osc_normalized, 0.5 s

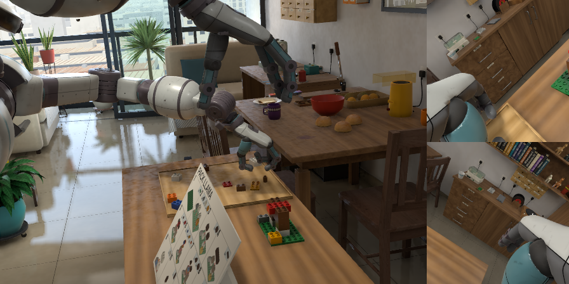R 602 -348 504, 0 0 -100, 100 0 0, 119, tips 21 -14 152, 30 130 154, 6 130 155. L 808 301 96, 0 0 -100, -96 30 0, 20, tips 24 -30 133, 25 -86 135, 9 -55 92. Base. Camera 391 -1149 684, 17 94 -30, 98 -21 -7

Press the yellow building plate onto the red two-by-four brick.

[-0.001, -0.001, -0.003, 0.000, 0.000, 0.000, -1.00, 0.000, 0.000, 0.000, 0.000, 0.000, 0.000, 0.000, 0.000, 0.000, 0.025, 0.359, -0.142, -0.012, 0.000, -0.088, 0.66, 0.000, 0.000, 0.000, 0.000, 0.000, 0.000, 0.000, 0.000, 0.000, 0.000, 0.000, 0.000]
